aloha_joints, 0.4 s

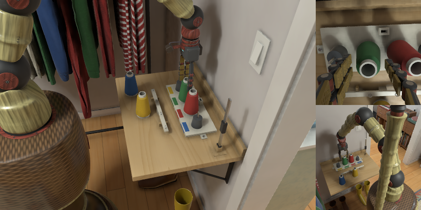R joints -4 24 27 84 1 44 12, 660 66 120, 0 0 -100, -15 -99 0, 62. Torso joints 245. Base. Camera 221 -722 786, 27 69 -67, 93 -37 0
[-0.076, 0.422, 0.477, 1.458, 0.021, 0.766, 0.215, 0.47, 0.245, 0.000, 0.000, 0.000]

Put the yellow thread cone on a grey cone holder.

[-0.079, 0.283, 0.492, 1.579, 0.026, 0.769, 0.213, 0.47, 0.245, 0.000, 0.000, 0.000]
